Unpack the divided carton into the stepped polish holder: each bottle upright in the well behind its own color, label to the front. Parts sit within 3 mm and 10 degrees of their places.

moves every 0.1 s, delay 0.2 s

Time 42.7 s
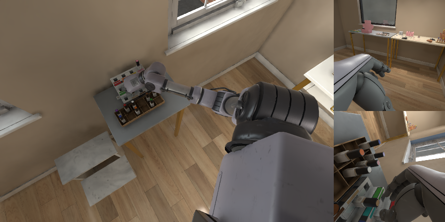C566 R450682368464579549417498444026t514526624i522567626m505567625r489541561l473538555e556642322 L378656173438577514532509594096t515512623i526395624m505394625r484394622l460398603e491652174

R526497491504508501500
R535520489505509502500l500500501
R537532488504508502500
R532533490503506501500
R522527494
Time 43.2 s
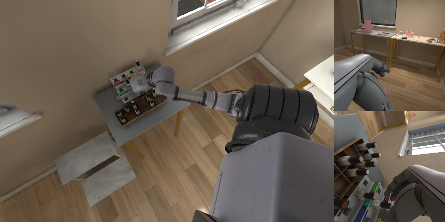C566 R462678364471575560410499456026t514526624i522567626m505567625r489540566l473538559e570640319 L379656173438577514532509594096t515512623i526395624m505394625r484394622l460398603e491652174

R513519496501501500500
R506509499
hold
hold
R499500500
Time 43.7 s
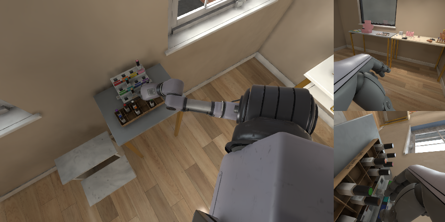C566 R471688362473573562408500460026t514526624i522567626m505567625r489540566l473538559e578641310 L379656173438577514532509594096t515512623i526395624m505394625r484394622l460398603e491652174

R499502500t501502500i500498499m500498500
R500511500t501503499i500496499m500498499
R500519500t501508498i500494498m500496498r500500499l500500499
R500518499t500501500i500501500m500499500r500500501l500500501
R500512499t500505500i500499500m500498500r500500499l500500499
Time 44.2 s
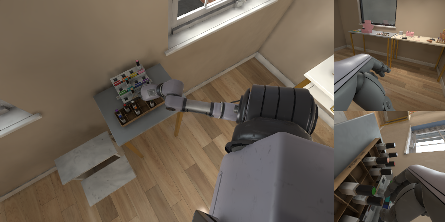C566 R471691362473573562408500460021t515528624i522565625m505565625r489540566l473538559e578642309 L378656173438577514532509594096t515512623i526395624m505394625r484394622l460398603e491652174

R500506500t501509498i500497499m500495499r500500497l500500498
Rt501513496i499493498m500493497r500500497
Rt500495501i500502501m500502501r500500502l500500501
Rt499492502m500504501r500500503
Rt499491502i500504501m500505502
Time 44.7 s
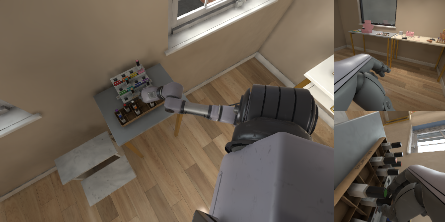C566 R471696362473573562408500460011t516536623i522562624m505561624r489540563l473538557e576643307 L378656173438577514532509594096t515512623i526395624m505394625r484394622l460398603e491652174

Rt499496501i500502500m500502501
Rt500502500i500498500m500499500
Rt500507500i500495500m500494500
R501501500501500500500
Rt500506500i499495500m500495500
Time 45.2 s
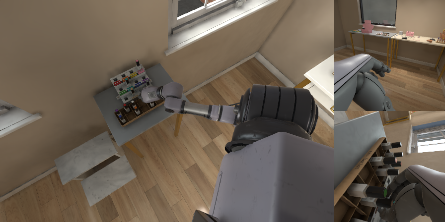C566 R471695362473573562408500460021t515529625i522565625m505565626r489540566l473538559e576643307 L378656173438577514532509594096t515512623i526395624m505394625r484394622l460398603e491652174

Rt500505500i499495500m500494500
Rt501505498i500498499m500497498
Rt502513496i500494498m500494497r500500498l500500498
Rt503522491i499491496m500491495r500500497
R500499500t503523491i499489496m500490495l500500497
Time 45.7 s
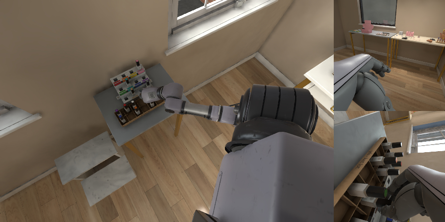C566 R471696362473573563408500460011t515533625i522560626m505559626r489540566l473538559e576644306 L378656173438577514532509594096t515512623i526395624m505394625r484394622l460398603e491652174

R500493500t503523491i499488496m500489495r500500497
R499485501r500500497l500500498
R496475505499498499500t502522492l500500498
R491468511498494499500r500500497l500500498
R483472522497490499500
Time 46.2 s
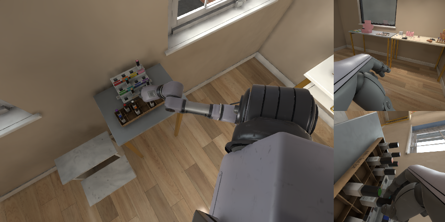C566 R471692362473573563408500460009t515535624i522560625m505559625r489540561l473538556e577643308 L378656173438577514532509594096t515512623i526395624m505394625r484394622l460398603e491652174

R477482530497487499500r500501497l500501498
R479495527497489499500
R485507518498494500500
R493514507499498500500r500501498l500501498
R498515502
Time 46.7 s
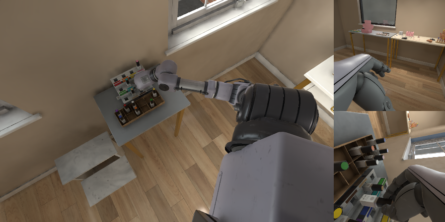C566 R461682373464576554417500444009t514535624i522560625m505559625r488541558l473539553e571635327 L378656173438577514532509594096t515512623i526395624m505394625r484394622l460398603e491652174

R500509500
hold
hold
R500500500
R500502500501499500500
R501504499501498499500
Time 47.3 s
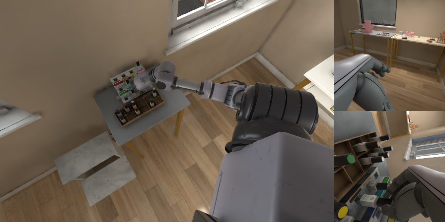C566 R460687375463576553417499444009t514535624i522560625m505559625r488542556l472539551e567637327 L378656173438577514532509594096t515512623i526395624m505394625r484394622l460398603e491652174

R501505499
R500506500
R500506500
R500506500
R500506500
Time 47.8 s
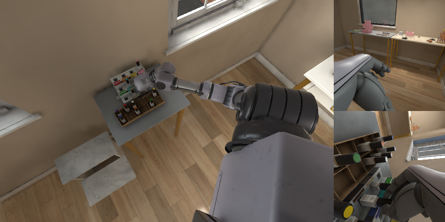C566 R460690374463576553418501442009t514535624i522560625m505559625r488542556l472539551e566637326 L378656173438577514532509594096t515512623i526395624m505394625r484394622l460398603e491652174

R500505500
R500505500
R500506500
R500505500
R500503500
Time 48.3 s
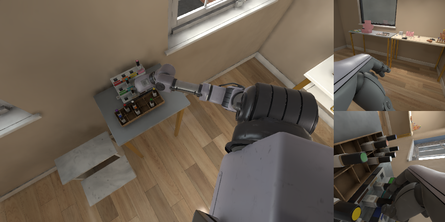C566 R460693374463576553418501442009t514535624i522560625m505559625r488542556l472539551e565638325 L378656173438577514532509594096t515512623i526395624m505394625r484394622l460398603e491652174

hold
hold
R500502500t502516495i499491497m500492497r500501500l500501500
Rt501505499i500497499m500498499r500501500l500501500
Rt500499500i500501500m500501500r500499500l500499500
Rr500499500l500499500
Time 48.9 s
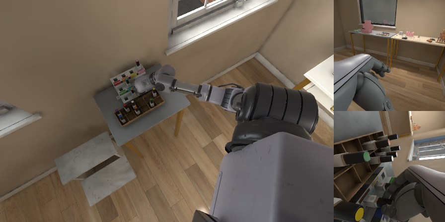C566 R460694374463576553418501442010t514535624i522560625m505559625r488542556l472540551e565639324 L378656173438577514532509594096t515512623i526395624m505394625r484394622l460398603e491652174

Ri500501500m500501500
R500500500t500500499i500501500m500501500
R500490499t500497500i500504500m500503500
R500479497t501493500i501507500m500507500r500499503l500499503
R499472487501499501500i501505500m500505500r500499505l500499505
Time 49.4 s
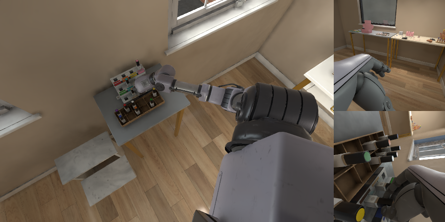C566 R460694374463576553418501442014t514533624i522562626m505562626r488542556l472539551e565639324 L378656173438577514532509594096t515512623i526395624m505394625r484394622l460398603e491652174

R498472473502497501500t501496500i500502500r500498506l500498505
R497485455503494502500r500499506l500499505
R495500444503492504500r500500505
R495510443503492504500l500500503
R496511451502494502500r500500502
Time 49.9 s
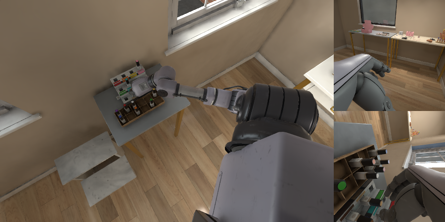C566 R459683360458573553422501438025t515527624i522567626m505567626r489540563l473537557e570638322 L378656173438577514532509594096t515512623i526395624m505394625r484394622l460398603e491652174

R497511465501497501500r500500501
R498510480
R499506491
R500502498
hold
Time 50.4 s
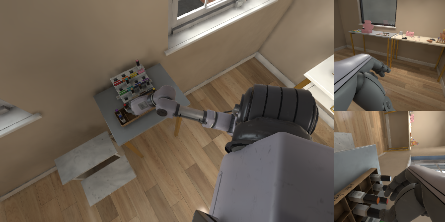C566 R457688341452570552426500432025t515527624i522567626m505567626r489540566l473537560e570648300 L378656173438577514532509594096t515512623i526395624m505394625r484394622l460398603e491652174

hold
R500510500t500502500i500498500m500498500
R501520500t500504499m500498499
R501519500t501509498i500495499m500495498r500500498l500501498
R500512500t500501500i500499500m500499500r500500501l500501500
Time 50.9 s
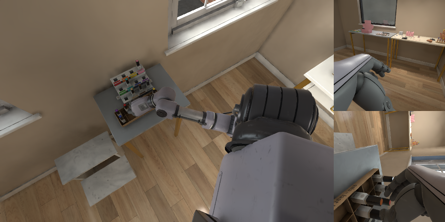C566 R457691340452571552426500432024t515527624i522566626m505566626r489540566l473537560e569648299 L378656173438577514532509594096t515512623i526395624m505394625r484394622l460398603e491652174

R500506500r500500501
Rl500500501
Rm500501500
hold
Rt500501500i500498500m500498500
R499500500t500505500i499494500m500495500
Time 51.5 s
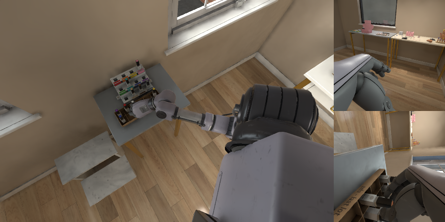C566 R457696340452571552426500432020t515529624i522564626m505565625r489540566l473538559e568649297 L378656173438577514532509594096t515512623i526395624m505394625r484394622l460398603e491652174

hold
Ri499494500m500495500
Rt500499500i500499499m500495500
Ri500499499m500495500
Rt501506499i500495499m500499499
Rt502516495i499491498m500496497r500500497l500500498
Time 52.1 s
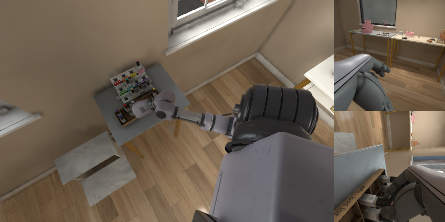C566 R457696340452571552426500432013t515532625i522560626m505559626r489540566l473538559e568649297 L378656173438577514532509594096t515512623i526395624m505394625r484394622l460398603e491652174

R500499500t502524492i499488497m500493496
R500491500t502524491i499487495m500491495r500500497l500500497
R500480500i499486494m500490495r500500497
R500463501500501500500r500500497l500500498
R499450503t504523492r500500497l500500498
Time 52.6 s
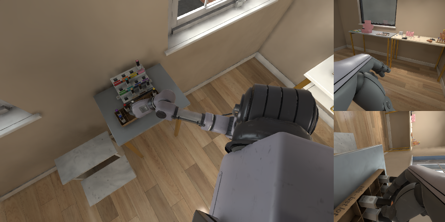C566 R457694340452571552426500432009t514534624i521559626m505558625r489540564l473538557e568648298 L378656173438577514532509594096t515512623i526395624m505394625r484394622l460398603e491652174

R495447511499503499500i499487495r500500497l500500498
R490451522499504499500
R484463536499504500500r500501497l500501498
R479476548499504500500
R476485556498505499500
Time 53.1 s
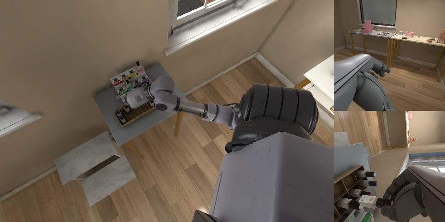C566 R455671345455572553424500435009t514534624i521558626m505558625r489540559l473538554e569645309 L378656173438577514532509594096t515512623i526395624m505394625r484394622l460398603e491652174

R474488558499505499500i499486495r500501499l500501498
R476491556499504499500
R477495554499504499500
R481502543r500501499l500501499
R486509530
